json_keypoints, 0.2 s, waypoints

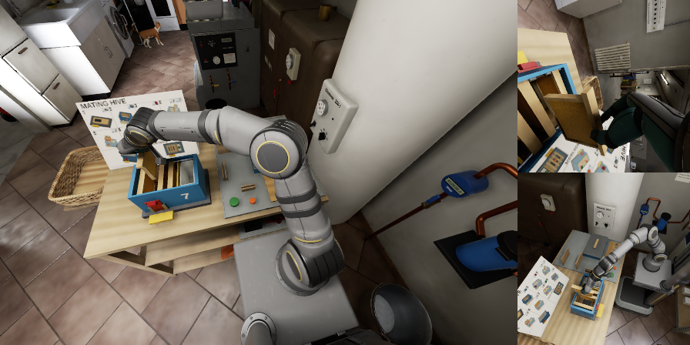R 484 418 262, 58 0 -82, 0 100 0, 6, tips 13 26 104, 14 52 105, 6 37 53. Base. Camera 10 143 694, 56 -14 -81, -24 -97 0
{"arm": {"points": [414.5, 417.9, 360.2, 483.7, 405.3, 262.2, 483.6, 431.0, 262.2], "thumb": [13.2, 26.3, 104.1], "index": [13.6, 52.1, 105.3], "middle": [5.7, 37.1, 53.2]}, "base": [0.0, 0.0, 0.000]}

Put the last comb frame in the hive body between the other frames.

{"arm": {"points": [396.6, 443.1, 352.8, 465.9, 433.6, 254.8, 465.8, 453.6, 254.9], "thumb": [14.1, 36.7, 101.1], "index": [14.9, 41.9, 102.2], "middle": [5.6, 37.1, 53.9]}}
